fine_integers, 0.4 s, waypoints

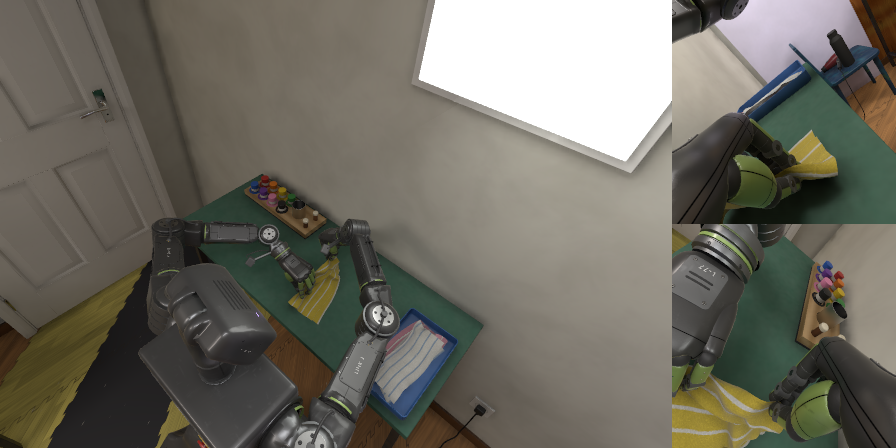R 540 179 100, 0 -4 -100, 14 99 -4, 0, tips 15 35 123, 21 46 124, 5 45 125, -13 47 122, -28 49 109. L 402 165 41, 1 -36 -93, -2 93 -36, 0, tips 16 -36 126, 26 -49 125, 4 -52 127, -13 -48 122, -28 -49 109. Base. Camera -64 -327 1076, 54 43 -72, 66 -75 5
53969,17938,10031,2154,31336,-611,0,1468,3469,12335,2076,4616,12415,522,4538,12450,-1273,4737,12197,-2807,4903,10877,40189,16506,4091,-291,30800,-5769,0,1626,-3630,12557,2583,-4938,12544,408,-5186,12686,-1296,-4758,12175,-2764,-4919,10922,0,0,0

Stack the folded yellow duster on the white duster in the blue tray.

53956,17933,10040,2155,31336,-609,0,1729,5398,11612,1931,3500,11961,494,4044,12175,-1272,4769,12196,-2754,4940,10874,39855,16618,5374,-275,30998,-4565,0,1728,-6277,11538,1971,-3593,11985,463,-4354,12258,-1291,-4812,12165,-2777,-4893,10919,2,6,3
